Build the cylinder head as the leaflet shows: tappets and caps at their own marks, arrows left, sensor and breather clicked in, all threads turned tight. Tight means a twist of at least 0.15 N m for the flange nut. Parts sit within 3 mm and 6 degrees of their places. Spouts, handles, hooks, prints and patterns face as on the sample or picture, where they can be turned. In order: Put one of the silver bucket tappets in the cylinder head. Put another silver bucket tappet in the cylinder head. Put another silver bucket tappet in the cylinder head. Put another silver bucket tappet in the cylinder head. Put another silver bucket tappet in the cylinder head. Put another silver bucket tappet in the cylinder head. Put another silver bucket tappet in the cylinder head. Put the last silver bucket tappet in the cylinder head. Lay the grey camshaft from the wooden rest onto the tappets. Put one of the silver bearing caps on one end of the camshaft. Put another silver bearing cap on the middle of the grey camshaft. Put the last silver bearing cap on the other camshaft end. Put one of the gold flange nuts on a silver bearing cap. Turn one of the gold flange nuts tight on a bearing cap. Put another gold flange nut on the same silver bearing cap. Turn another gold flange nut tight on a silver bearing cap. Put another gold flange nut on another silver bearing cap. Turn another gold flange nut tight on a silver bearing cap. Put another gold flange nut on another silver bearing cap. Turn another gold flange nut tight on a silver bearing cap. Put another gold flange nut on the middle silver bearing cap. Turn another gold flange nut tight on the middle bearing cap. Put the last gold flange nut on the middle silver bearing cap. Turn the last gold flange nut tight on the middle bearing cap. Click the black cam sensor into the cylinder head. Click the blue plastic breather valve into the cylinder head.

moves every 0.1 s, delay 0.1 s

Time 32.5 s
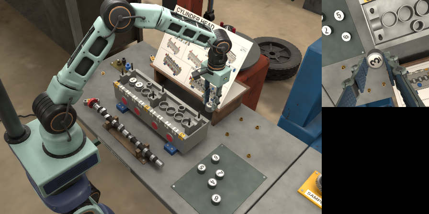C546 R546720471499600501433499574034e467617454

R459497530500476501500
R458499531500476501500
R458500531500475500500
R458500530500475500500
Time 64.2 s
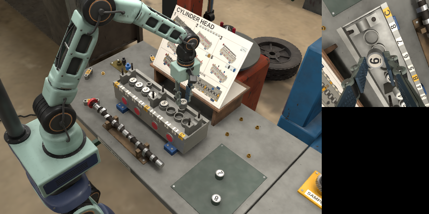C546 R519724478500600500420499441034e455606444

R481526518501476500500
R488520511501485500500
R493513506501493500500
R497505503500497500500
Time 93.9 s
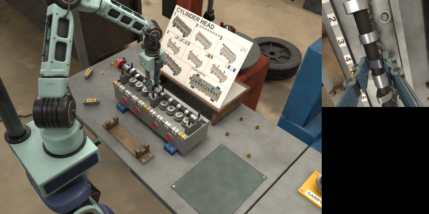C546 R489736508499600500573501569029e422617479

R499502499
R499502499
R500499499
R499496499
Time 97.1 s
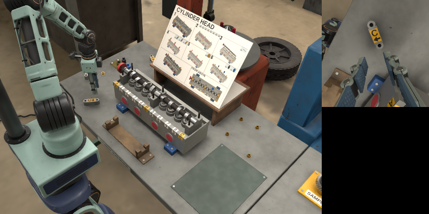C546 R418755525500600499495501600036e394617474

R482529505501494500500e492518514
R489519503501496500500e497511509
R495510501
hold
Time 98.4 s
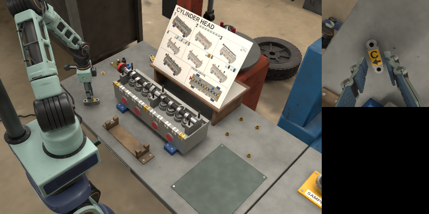C546 R411769527499600500486500599036e390627483

R500509500
R500506500
R500504500
hold
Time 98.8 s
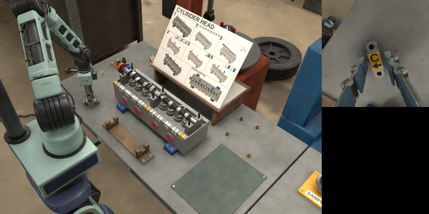C546 R411773527500600500485500599036e391630485

hold
R500500500500500500464
hold
hold
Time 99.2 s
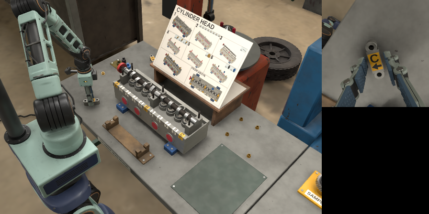C546 R411774527499600500485500599033e391630485

hold
hold
hold
hold
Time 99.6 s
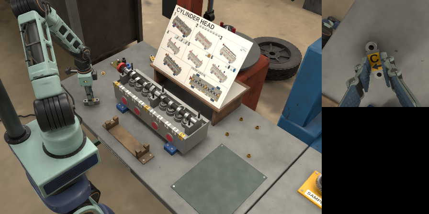C546 R411774527499600500485500599022e391630485

hold
R501496500500501500500
R502491499
R505483497500503500500
R509477495500506500500
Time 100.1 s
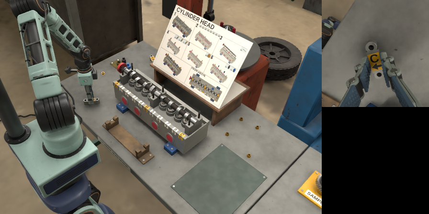C546 R412772527499600500486500599021e391629484

R518473490500511500500
R527471485500516500500
R534470481499520500500
R538470479499523500500
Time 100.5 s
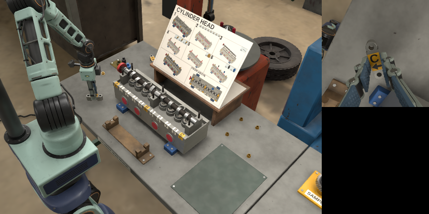C546 R419761523499600500502500600021e394620478

R539471479499524500500
R540472479500524500500e508485484
R539473479500523500500
R539472478499523499500
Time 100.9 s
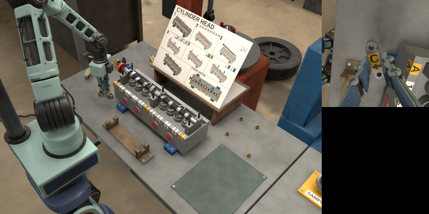C546 R433750515499600500532500595021e399612470

R540472478499524499500
R540473478499524500500
R540474479499524500500
R541474479499524499500
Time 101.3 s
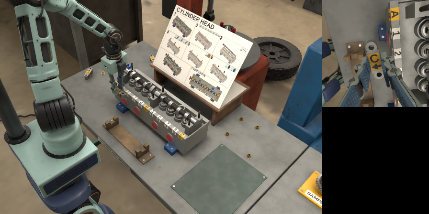C546 R453737505498600500567501575021e404607464

R540475479500523499500
R540475478500523500500
R540477478500524500500
R540480479499524499500e509503508
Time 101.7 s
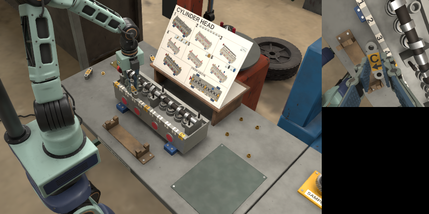C546 R468727497499600501586501550021e409604461

R541486479499524499500e511507514
R540492479499524500500e516510517
R540497478500524500500e521511517
R541498478500524499500
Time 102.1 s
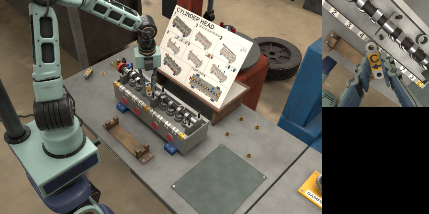C546 R485719488499600500599501517021e414607465

R540500479500524499500
R539500479500524499500
R540500478500524499500
R541500478500524500500
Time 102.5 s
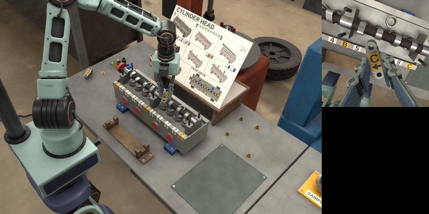C546 R503719479499600501598502480021e426612473

R540500478500523500500
R539501478500523499500
R535503481500521499500
R529505485500517499500e526518506
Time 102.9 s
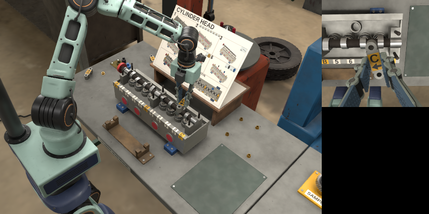C546 R522719468498600501582502443021e441620477

R520505489500512499500
R512504493500507499500
R505502497
R502501500500501500500
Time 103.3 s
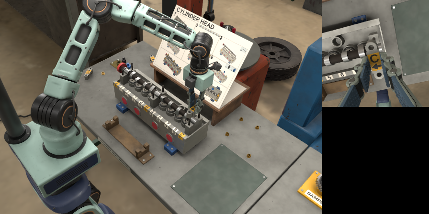C546 R532721463499600501570502428021e450626479

hold
hold
R499501499
R499504499
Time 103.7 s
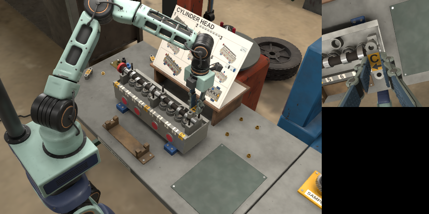C546 R533721463499600501569502428021e450626479

R500506500
R501507500
R500507500
R500507500
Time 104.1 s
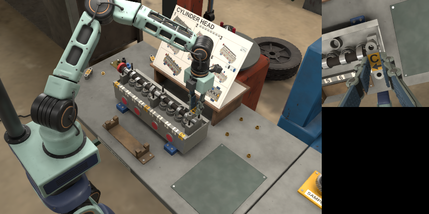C546 R533724463499600501569502428021e451627479

R500509500
R500512500
R500513500
R500512500
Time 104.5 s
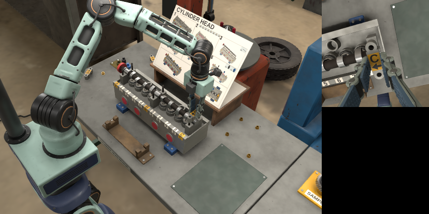C546 R533728463499600501569502428021e452628480

R500510500
R500508500
R500505500
R500503500
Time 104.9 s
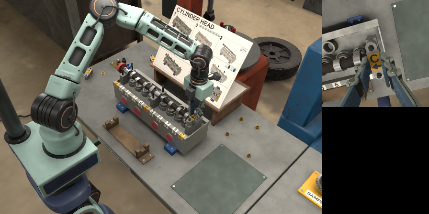C546 R533733463499600501569502428021e453630480

hold
hold
R500501500500500500510
R500501500500500500509
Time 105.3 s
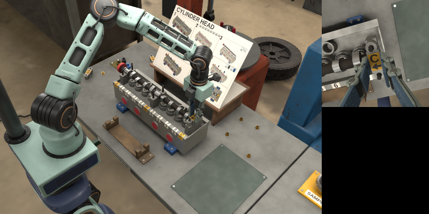C546 R533733463499600501569501428022e453630481

hold
hold
R500496500
R499489500
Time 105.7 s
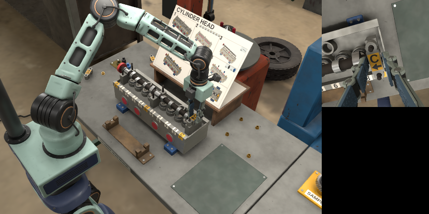C546 R533733463499600501569501428031e454631481

R498480502500499500500
R496470504500497500500
R491469508500493500505
R484477514500487500500e478486498
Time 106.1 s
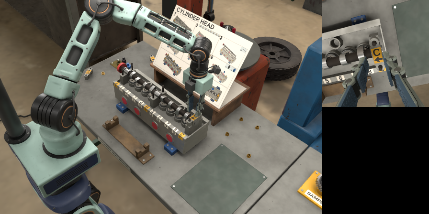C546 R531723464499600501571501430031e450626479

R475487523500480500500
R466495531500473500500
R461500535500469500500
R459502537499468500500
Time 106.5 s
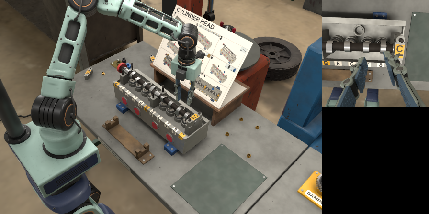C546 R519719475500600501590501457036e439619477

R460502537499468500500
R460502537500468501500e472490494
R460502536500468501500
R460502536500468501500
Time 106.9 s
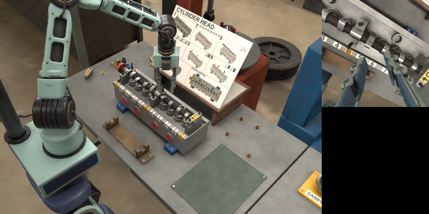C546 R501719490499600500600501504036e425614474

R459502537500468501500
R460502537500468500500
R460502537500468500500
R460502537501468501500
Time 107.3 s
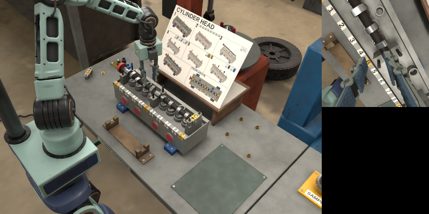C546 R484720506500600500586501551035e416610471

R461502536501468501500
R460502536500468501500e487502501
R460502536500469500500e487504504
R460503537500469500500e490504504
